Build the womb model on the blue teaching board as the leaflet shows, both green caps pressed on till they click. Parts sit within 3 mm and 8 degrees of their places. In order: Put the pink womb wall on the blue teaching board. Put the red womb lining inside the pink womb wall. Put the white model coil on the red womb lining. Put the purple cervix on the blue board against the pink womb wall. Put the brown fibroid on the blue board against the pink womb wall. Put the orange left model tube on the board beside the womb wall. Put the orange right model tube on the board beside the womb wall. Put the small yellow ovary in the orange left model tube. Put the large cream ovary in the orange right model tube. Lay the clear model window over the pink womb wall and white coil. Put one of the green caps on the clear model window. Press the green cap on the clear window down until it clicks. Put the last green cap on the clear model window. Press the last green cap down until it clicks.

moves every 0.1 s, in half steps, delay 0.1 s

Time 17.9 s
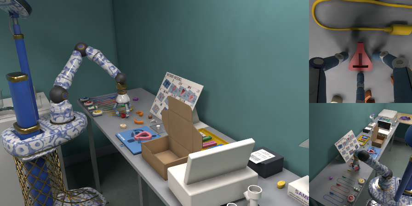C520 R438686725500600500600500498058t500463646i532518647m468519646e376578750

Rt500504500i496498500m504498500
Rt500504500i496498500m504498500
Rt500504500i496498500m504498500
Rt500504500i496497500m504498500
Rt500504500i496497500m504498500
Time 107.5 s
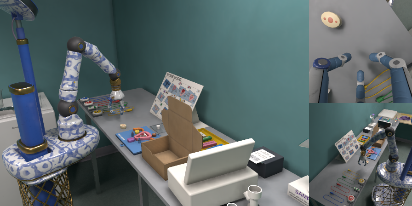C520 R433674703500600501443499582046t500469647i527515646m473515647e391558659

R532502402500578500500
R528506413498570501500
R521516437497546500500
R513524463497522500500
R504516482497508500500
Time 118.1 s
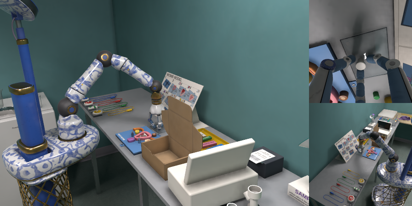C520 R494686667500600500595500469027t500480647i519512646m481511647e425580673

Rt500506500i496497500m504498500
Rt500506500i496497500m504498500
Rt500506500i496498500m504497500
Rt500506500i496498500m505497500
Rt500501500i499500500m505497500
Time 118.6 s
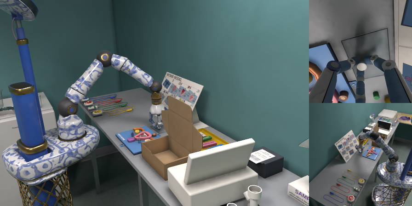C520 R494686667500600500595500469014t500488647i514509647m486508647e425580673

Rt500504497i495497497m505497497
Rt500509494i489493493m510494493
Rt500514493i483490490m515491490
R500490500t500513493m516491490
R500470500
R496450495
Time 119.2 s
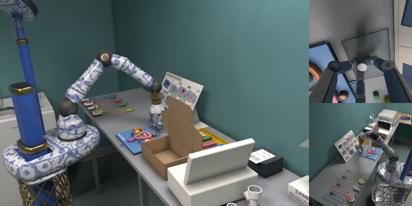C520 R494686667500600500595500469010t500491646i513508646m488507646e425580673

R488434487
R475438469t500511494e464464484
R458458446
R446478433
R443490425
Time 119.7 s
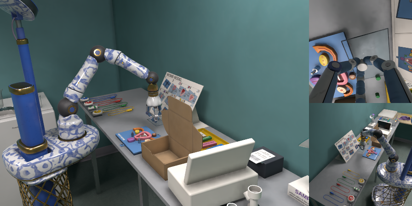C520 R489671660500600500595500469010t500491646i513508646m488507646e417571669

R440498425
R440500425498502501500
R444500427
R450504435
R461510450
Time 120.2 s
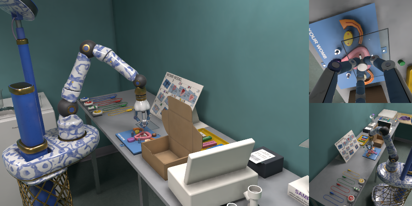C520 R472670640501600500595499469010t500491646i513508646m488507646e407562658

R474516467
R487514482
R495508494
hold
hold
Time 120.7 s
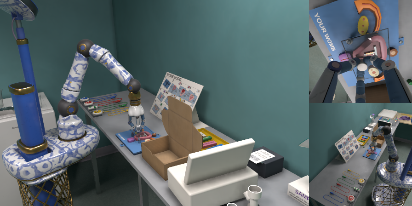C520 R466673632500600500595500469010t500491646i513508646m488507646e405561654

hold
R498502501502500499500i484490490m516492490
R496506501500500497500
R496508501500500497500
R500510500
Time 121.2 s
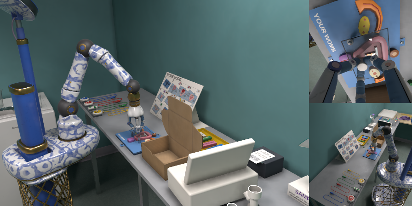C520 R465675632501600500595499469010t500491646i513508646m488507646e405561654

R500514500
R500514500
R500512500
R500508500
R500504500
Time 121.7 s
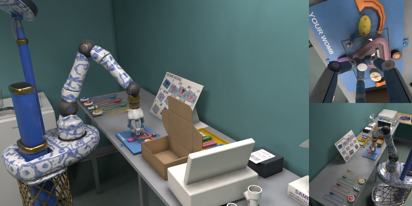C520 R465678632501600500595499469010t500491646i513508646m488507646e407562655

hold
hold
R500500500t500508496i487493493m512494493
Rt500503499i496497498m504498498
Rt500499500i501500500m499500500
Rt500499500i501500500m499501500
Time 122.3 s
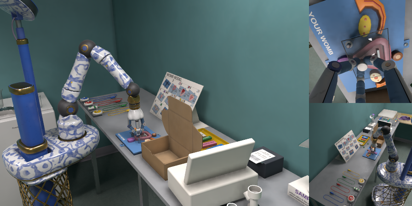C520 R465679632501600500595499469010t500491646i513508646m487508646e407562655

Rt500498500i501501500m499501500
Rt500498500i502501500m499501500
Rt500492500i505503500m495503500
Rt500486500i509505500m491505500
hold
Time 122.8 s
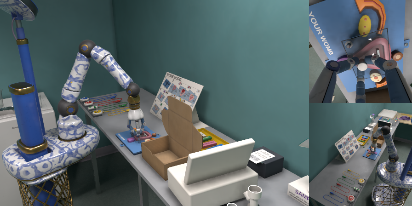C520 R465678632501600500595499469018t500486646i517510647m485509646e407562655

Ri504502500m496502500
Ri501500500
Ri499499500
R500496500
R500480500
R507464500500504500500
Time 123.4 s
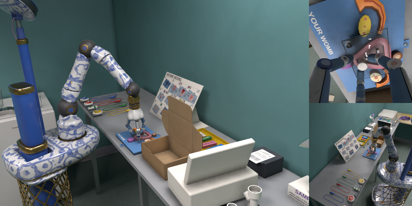C520 R465678632502600500595499469036t500474646i523513647m478513646e407562655

R534464500500528500500
R567476500500554500500
R588490502501572502500
R594496503501584502500e576556546
R594500503500590500500
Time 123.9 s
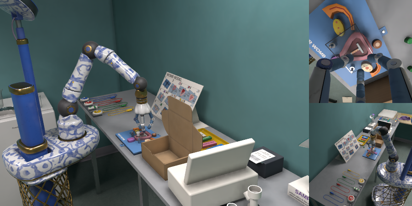C520 R478671632501600500578499437035t500474646i522513647m478513646e413566659

R596500502500590500500
R596500496502590499500
R595502488500590497500
R589502469500588497500
R581502451502582499500
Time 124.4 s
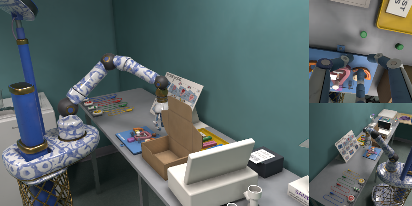C520 R504671631499600499503499400035t500474646i522513647m478513646e434585666

R568504440502570499500
R552510439500554497500
R536518454500532497500
R522524472500514497500
R509516486
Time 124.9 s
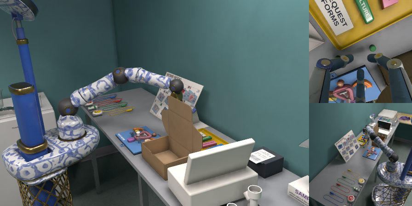C520 R521673618499600500448499415035t500474646i522513647m478513646e448602653

R502504496
hold
hold
R504526485
R506550471
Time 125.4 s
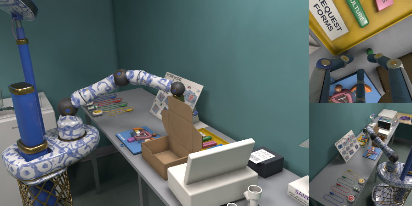C520 R522676616500600500446500416035t500474646i522513647m478513646e449604651

R506550471
R503534478
R501520484
R501512492
R500504497
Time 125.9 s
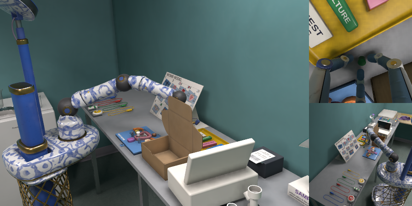C520 R523686610500600500446500416035t500474646i522513647m478513646e452609647

hold
hold
Rt500505500i496498500m504498500
hold
Ri495498500m504498500
Rt500505500i495497500m504497500
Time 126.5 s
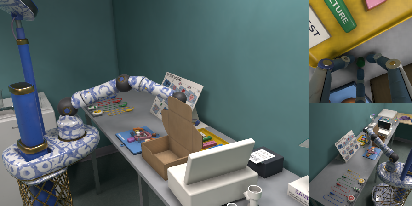C520 R523687609500600500446500416030t500478646i520512647m480512646e452610647

Ri496497500m504497500
Rt500505500i495497500m504497500
Rt500505500i495497500m504498500
Rt500505500i495497500m504498500
Rt500501500i498499499m502499500
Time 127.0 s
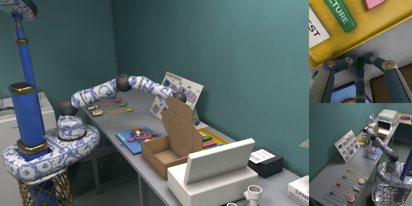C520 R523687609500600500446500416017t500484647i514508647m485508647e452610647

Rt500504498i494496496m506496497
Rt500507495i489494493m511494493
Rt500510494i487493492m513493492
R501490504t500509495i488493493m512494493
R499472513
